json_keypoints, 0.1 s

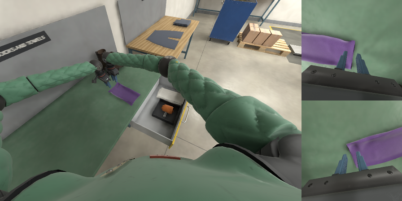R 877 224 264, -10 2 -99, -69 -72 5, 28. L 813 276 265, 3 -10 -100, 70 72 -5, 28. Base. Head -8 54. Camera 140 -3 917, 57 -9 -81, -14 -99 1
{"right": {"points": [888.8, 221.4, 383.3, 893.4, 241.3, 262.6, 860.3, 206.8, 265.2]}, "left": {"points": [809.7, 287.6, 384.3, 829.6, 293.3, 263.7, 796.3, 259.1, 266.0]}, "base": [0.0, 0.0, 0.000], "head": [-0.140, 0.942]}

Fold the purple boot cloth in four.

{"right": {"points": [888.5, 218.2, 385.5, 893.2, 238.3, 264.8, 860.1, 203.8, 267.3]}, "left": {"points": [809.2, 285.4, 385.6, 829.2, 291.2, 265.0, 795.9, 257.0, 267.3]}, "base": [0.0, -0.1, 0.000]}
